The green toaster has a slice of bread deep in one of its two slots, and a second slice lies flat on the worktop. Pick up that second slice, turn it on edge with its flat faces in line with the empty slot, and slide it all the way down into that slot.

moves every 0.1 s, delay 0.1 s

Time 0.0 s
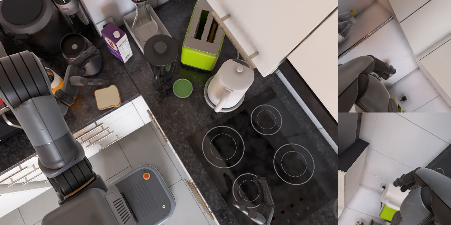C577 R564707233440484579577517562096t517487622i529606624m506607625r482607621e505748139 L439687332595493531531500405096t517513622i529394623m506393625r482393621e427613292

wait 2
Lr501511502
Lr504542495
Lr505564468
Lr504554450
Lr501526455
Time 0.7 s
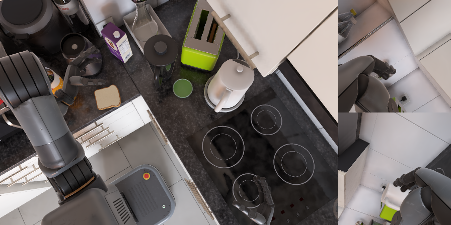C577 R564707233440484578577517562096t517487622i529606624m506607625r482607621e505748139 L439687332595493531531500405096t517513622i529394623m506393625r486434616e427613292

Lr500505476
Lr500501492
Lr500500495
R500498500 L500498500r500499496
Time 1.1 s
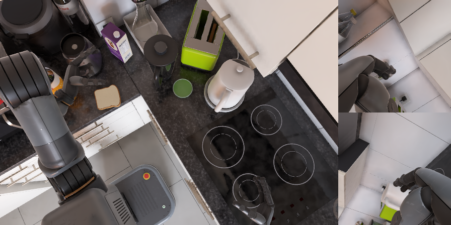C577 R564707233440484578577517562096t517487622i529606624m506607625r482607621e505748139 L439687332595493531531500405096t517513622i529394623m506393625r487461571e427613292

R500492500e500492500 L500492500e500492500
R500483500e500483500 L500483500e499484501
R500477499e500478500 L500477499e501478499
R499474499e503478499 L500474499e504475495
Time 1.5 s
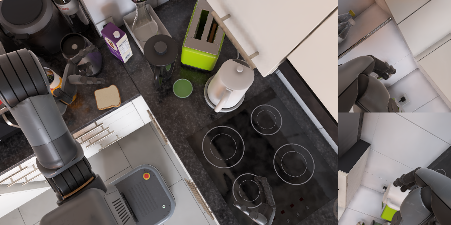C577 R564703233440484579577517562096t517487622i529606624m506607625r482607621e505744139 L439683332595493531531500405096t517513622i529394623m506393625r487460567e427609292

R500476500e502479499 L500476500e503477497
R500478500e501479500 L500479500e501479500
R500481500e499480501 L500481500e499481501
R500481500e499480501 L500481500e499481501
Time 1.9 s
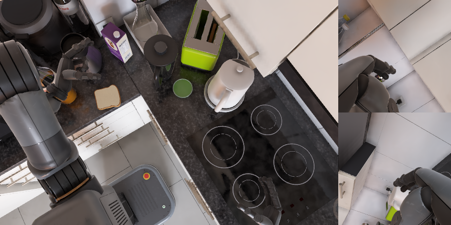C577 R564692233440484579577517562096t517487622i529606624m506607625r482607621e506735139 L439672332595493531531500405096t517513622i529394623m506393625r487460567e428599291

R500480500e500480500 L500480500e499480500
R500480500e500479500 L500480500e499480501
R500486500e497480500 L500485500e495484506
R500493500e497488501 L500493500e495492506
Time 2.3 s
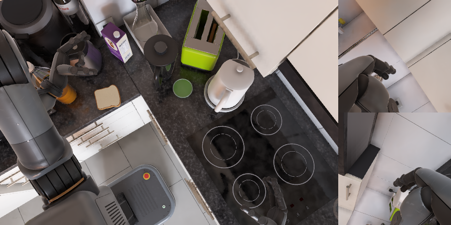C577 R564683233440484578577517562096t517487622i529606624m506607625r482607621e506726139 L439664332595493531531500405096t517513622i529394623m506393625r487460567e428590291

hold
hold
hold
hold
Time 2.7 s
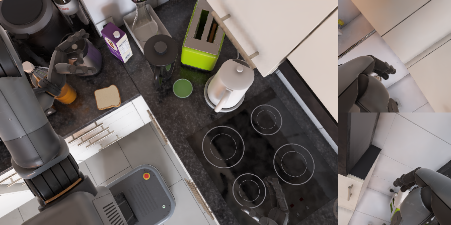C577 R564682233440484578577517562096t517487622i529606624m506607625r482607621e505723139 L439662332595493531531500405096t517513622i529394623m506393625r487460567e427588292

L500499499
L498499500
L496499501500499502500
L492499502499498505500e513498499
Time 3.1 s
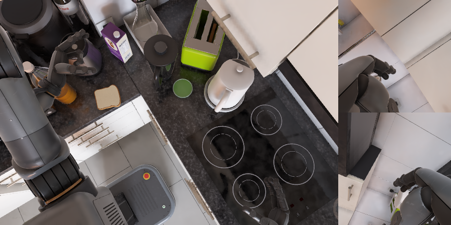C577 R564682233440484579577517562096t517487622i529606624m506607625r482607621e505723139 L439662332595493531531500405096t517513622i529394623m506393625r487460567e427588292

L487498503499497508500e521499500
L484496504499496511500e527500500
L482493505499496513500e534501499
L480491506498495516500e541505499
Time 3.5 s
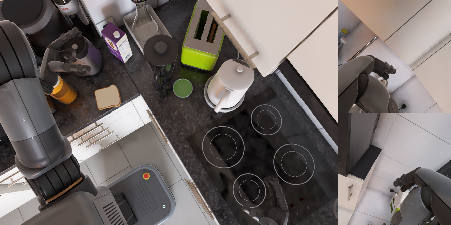C577 R564682233440484579577517562096t517487622i529606624m506607625r482607621e505723139 L433661334593504535535503406096t517513622i529394623m506393625r487460567e435587292

L480488507498495517500e547509499
L483484508499495519500e551516500
L487482508499496521500e555523500
L493480508500496521500e557531499
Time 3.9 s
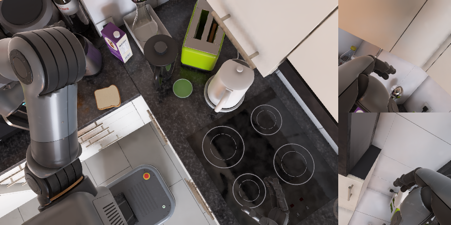C577 R564682233440484579577517562096t517487622i529606624m506607625r482607621e505723139 L425657337586529541540510409096t517513622i529394623m506393625r487460567e455591292

L500479509500497521500e556540497
L508481510499499521500e553547496
L515485510499501521500e549553495
R500500500 L522490510499502520500e543558492
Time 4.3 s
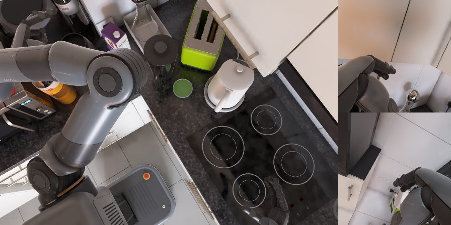C577 R564682233440484579577517562096t517487622i529606624m506607625r482607621e505723139 L424648341569558543537523410096t517513622i529394623m506393625r487460567e484614291

L527495510498503519500e537561488
L531502508498504517500e528561486
L532508506497505514500e520558486
L532512505496505513500e516555484
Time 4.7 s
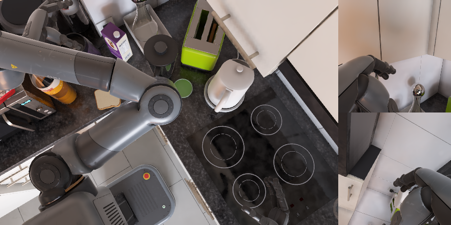C577 R564682233440484579577517562096t517487622i529606624m506607625r482607621e505723139 L435648345554575539526529408096t517513622i529394623m506393625r487460567e495634286

L530516503496505512500e510551481
L526517501496505509500e506543483
L522517500497504507500e502536484
L517515500497504506500e501527487
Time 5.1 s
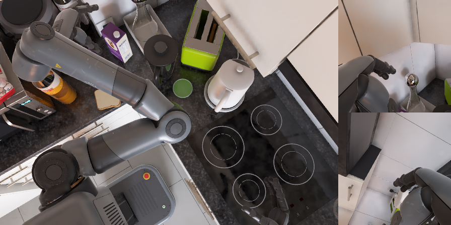C577 R564682233440484579577517562096t517487622i529606624m506607625r482607621e505723139 L448655346542586530514526405096t517513622i529394623m506393625r487460567e500657279

L512512499497503504500e500519491
L507507499498502502500e501511494
L503503500e500505498
hold
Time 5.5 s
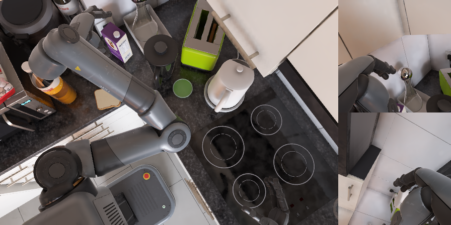C577 R564682233440484579577517562096t517487622i529606624m506607625r482607621e505723139 L453660345537590525509523403096t517513622i529394623m506393625r487460567e501666274

hold
hold
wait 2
L499501500501500501500
L498503501501501503500
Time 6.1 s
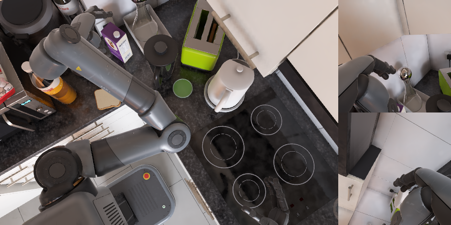C577 R564682233440484578577517562096t517487622i529606624m506607625r482607621e505723139 L453660346537590525508523403096t517513622i529394623m506393625r487460567e501666274

L498505503502502505500e496511501
L497506505502503506500e494516504
L496508505503503507500e491519504
L495510506504504509500e490523503
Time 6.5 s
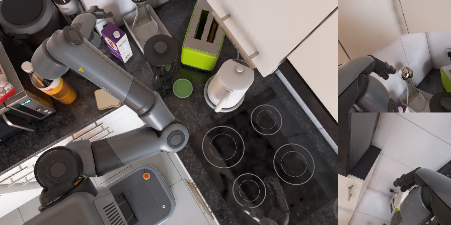C577 R564682233440484579577517562096t517487622i529606624m506607625r482607621e505723139 L452662347532591526504526404096t517513622i529394623m506393625r487460567e499671275

L495511507504505511500e489525502
L494513507504506513500e486528502
L494515507505508514500e483531501
L493517508505509515500e480534501
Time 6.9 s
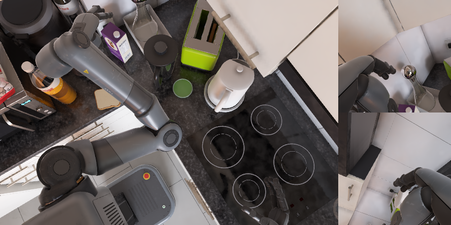C577 R564682233440484578577517562096t517487622i529606624m506607625r482607621e505723139 L450667350518594529492531405096t517513622i529394623m506393625r487460567e494682276

L492518508505510517500e476535499
L492520507504511518500e473536497
L492522506504512519500e469537495
L491524505503513519500e466537493
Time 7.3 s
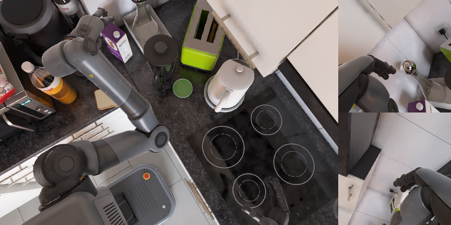C577 R564682233440484579577517562096t517487622i529606624m506607625r482607621e505723139 L446675353499594534470533410096t517513622i529394623m506393625r487460567e484697275

L491526504503514520500e462535490
L490528502502516520500e459533487
L490530500501517520500e455531485
L490531500500519521500e452528483
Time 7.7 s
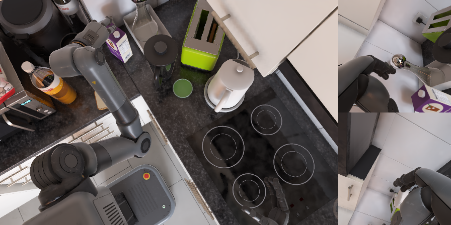C577 R564682233440484578577517562096t517487622i529606624m506607625r482607621e505723139 L441687355479589540443522421096t517513622i529394623m506393625r487460567e468713271

L490533499500521522500e450524481
L491533499501524522500e449520479
L493533499502527523500e447516477
L495531500503529522500e446510477
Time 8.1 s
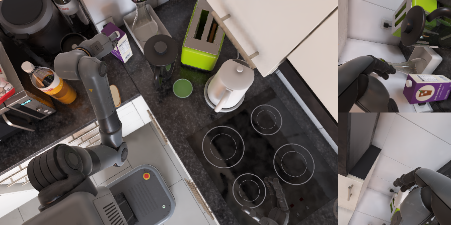C577 R564682233440484578577517562096t517487622i529606624m506607625r482607621e505723139 L437701355465579550417499444096t517513622i529394623m506393625r487460567e446723262

L497532499504533522500e445505477
L499533498505535521500e446500476
L501534495505535519500e447496476
L501534490504534517500e449491477
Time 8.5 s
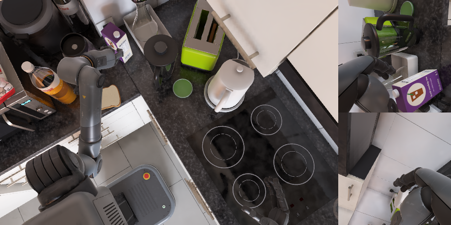C577 R564682233440484578577517562096t517487622i529606624m506607625r482607621e505723139 L436715355470564571406470487096t517513622i529394623m506393625r487460567e422726252

L501536486503534514500e451487476
L500535482502532511500e455483477
L498534478502528509500e459481477
L496533476501526507500e462480478
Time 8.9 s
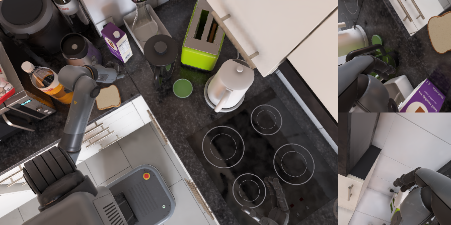C577 R564682233440484578577517562096t517487622i529606624m506607625r482607621e505723139 L437730350496556583419449530096t517513622i529394623m506393625r487460567e401721241

L494530474500523505500e467478481
L493527473500521503500e470477481
L493523474500518502500e474478484
L492520475500515501500e477478486
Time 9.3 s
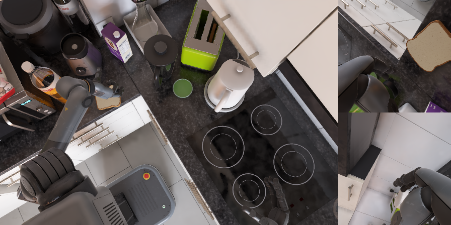C577 R564682233440484578577517562096t517487622i529606624m506607625r482607621e505723139 L435743339521555581439443555096t517513622i529394623m506393625r487460567e386711232

L493518476499513500500e481480487
L493515479499511500500e484482490
L493512482499508500500e487484492
L494509485499506500500e490487493
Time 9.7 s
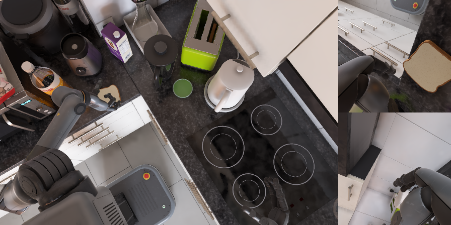C577 R564682233440484578577517562096t517487622i529606624m506607625r482607621e505723139 L433751328536555575452442566096t517513622i529394623m506393625r487460567e378702226

L495506489500505500500e493490495
L497504493500503500500e496494497
L499502496
L500500499
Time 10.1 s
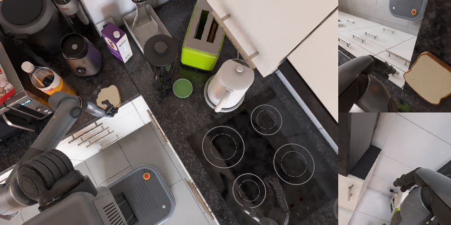C577 R564682233440484578577517562096t517487622i529606624m506607625r482607621e505723139 L431754323541556572456442569096t517513622i529394623m506393625r487460567e374698223

hold
hold
hold
L500506499t500498500i500501500m500501500e498498502
L500513498t500498501r500500499e495496503
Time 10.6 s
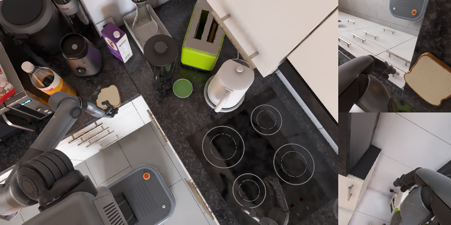C577 R564682233440484579577517562096t517487622i529606624m506607625r482607621e505723139 L431754322541556572456443569096t517513622i529394623m506393625r487460567e374698223

L499518498t500496501i500503501m500504500r500501500e493494505
L499522497t500496501i500505501m500502500r500500499e493494506
L500524497t500496501m500502500r500500501e497498505
L500525496t500495501i499506500m500505500e502504502
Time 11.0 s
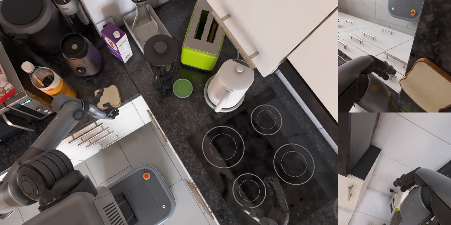C577 R564682233440484579577517562096t517487622i529606624m506607625r482607621e505723139 L431761322541556572456443569096t517510623i529397624m506396625r487460566e372696225

L500524496e505506500
L500523497m500505500e506507501
L499520498i500501500m500504500
L500516499
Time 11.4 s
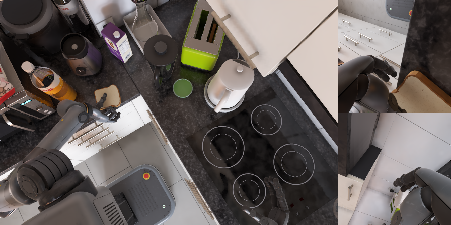C577 R564682233440484579577517562096t517487622i529606624m506607625r482607621e505723139 L431772320541556572456442569087t517505624i528403624m506401625r487460567e373698226

L502512499t500503500m500501500
L504509499t500502499i500501500r500500498
L509505499t500500499i500500501r500500499e499501505
L514501499t500499500i500502500m500501500e495498509
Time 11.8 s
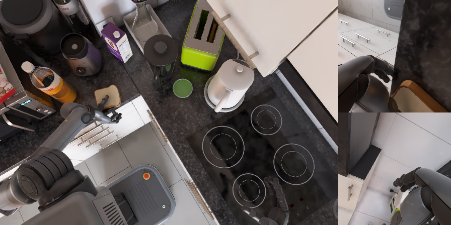C577 R564682233440484579577517562096t517487622i529606624m506607625r482607621e505723139 L431778320541556572456442569086t517506624i528404625m506403625r487460567e375700227

L516500499t500498501m500502500r500500499e498500507
L516500499t500498501i500499500m500501500r500500501
L516500499t500497500i500498500
L516500498t499499499m500499500
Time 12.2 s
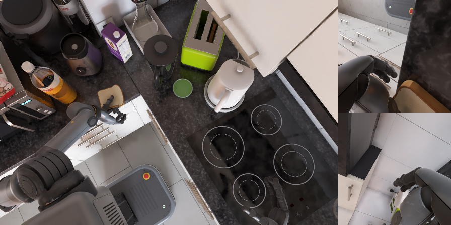C577 R564682233440484579577517562096t517487622i529606624m506607625r482607621e505723139 L438779319541556572456442569084t517506624i528405625m506404624r487460566e374700230

L517500498t499498499
L517499499
L516499499
L516500499t500498500
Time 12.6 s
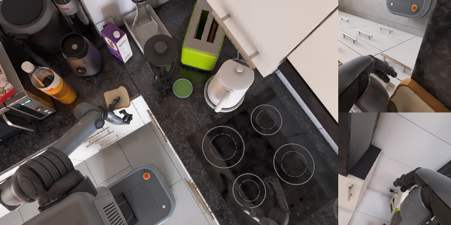C577 R564682233440484579577517562096t517487622i529606624m506607625r482607621e505723139 L445778319541556572456442569083t516503623i528404625m506403625r487460567e377703230

L513499500502500501500
L510498500503500502500t500496500i500502500m500503500e503503500
L506496501506500504500t500496501i500501500m500501500r500500499e498499501
L501495502509500506500i500501500m500502500r500500498e495496499
